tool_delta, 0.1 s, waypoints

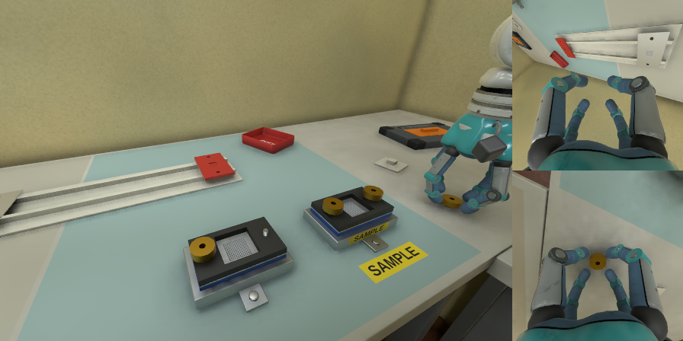R 309 201 286, 0 100 0, -5 0 100, 38, tips 0 -26 123, 25 0 123, 0 26 123, -26 0 123. L -343 38 215, 40 72 57, -39 69 -61, 41, tips 0 28 123, 27 0 123, 0 -27 123, -27 0 123. Base. Head -6 29. Camera 220, 0 48 88, 100 0 0

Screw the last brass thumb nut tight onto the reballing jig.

R500500504500500500501t500499500i500500500m500501500r499500500 L500500500499500502499t500499500i499500500m500500500r500500500 B500500500 E497498
